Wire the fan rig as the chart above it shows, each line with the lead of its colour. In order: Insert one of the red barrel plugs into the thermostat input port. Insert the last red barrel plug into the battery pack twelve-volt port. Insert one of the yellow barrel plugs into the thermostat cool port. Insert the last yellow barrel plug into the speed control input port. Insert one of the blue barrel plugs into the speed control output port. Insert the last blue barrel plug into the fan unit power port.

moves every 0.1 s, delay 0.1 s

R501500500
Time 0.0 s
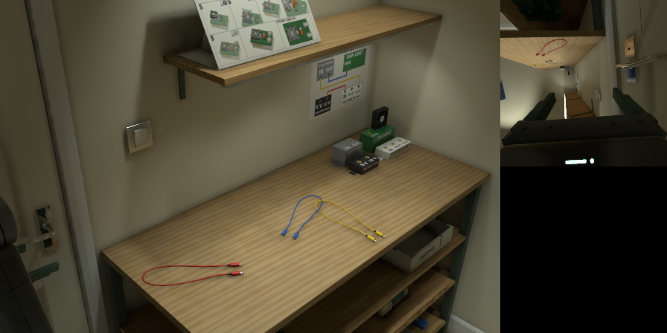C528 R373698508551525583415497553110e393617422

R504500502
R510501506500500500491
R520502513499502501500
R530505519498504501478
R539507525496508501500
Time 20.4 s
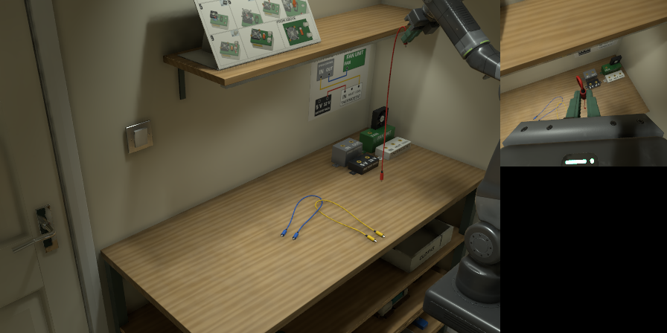C528 R620608668469576557588501547010e668609561

B502494503
hold
hold
hold
hold
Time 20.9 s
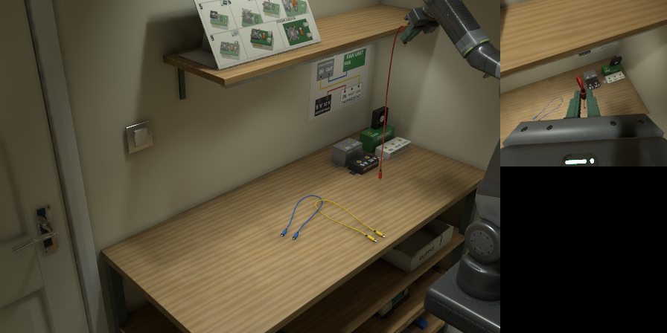C528 R620608669469576557588501547010e669609562

hold
hold
hold
hold
hold
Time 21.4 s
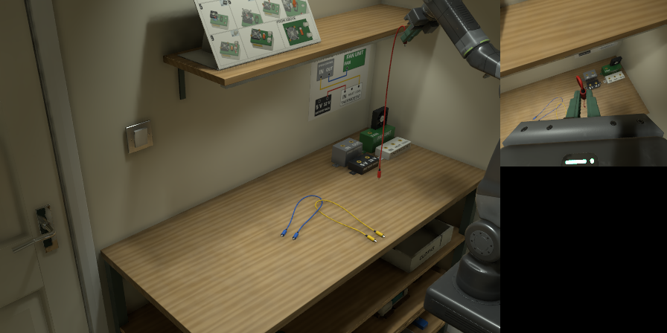C528 R620608669469576557588501547010e669609562

hold
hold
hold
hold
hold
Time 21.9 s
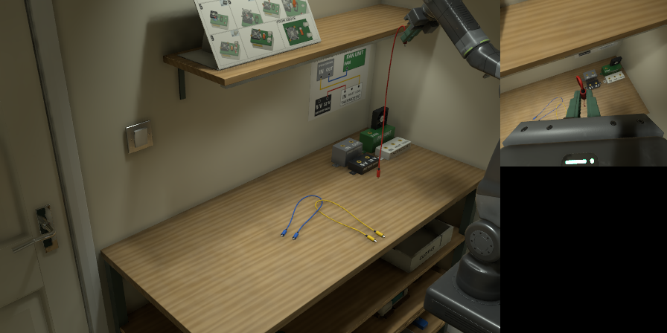C528 R620608669469576557588501547010e669609562

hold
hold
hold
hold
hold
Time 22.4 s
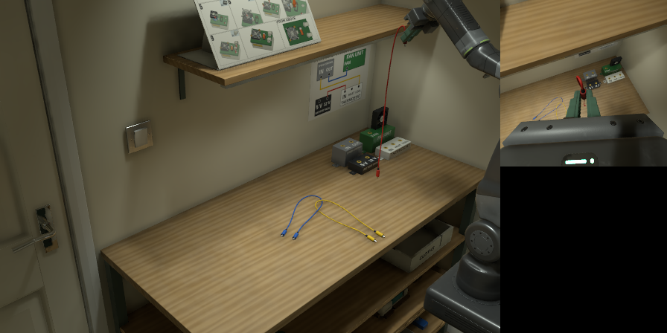C528 R620608669469576557588501547010e669609562

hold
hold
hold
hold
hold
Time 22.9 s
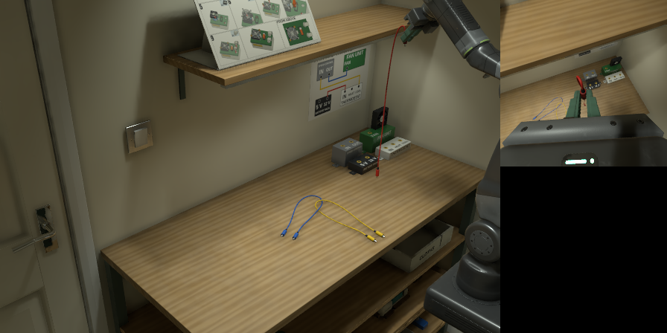C528 R620608669469576557588501547010e669609562

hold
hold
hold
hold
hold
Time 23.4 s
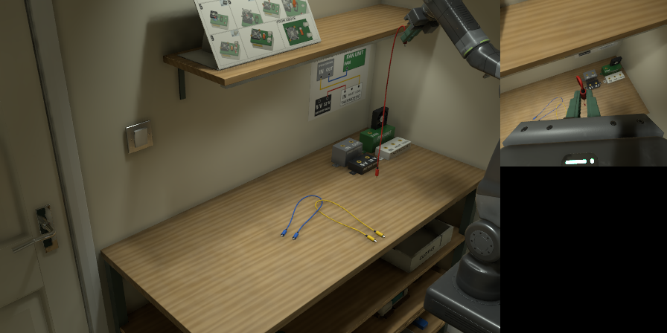C528 R620608669469576557588501547010e669609562

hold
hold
R501506498
R503515496
R507526494
R512537494500499500500
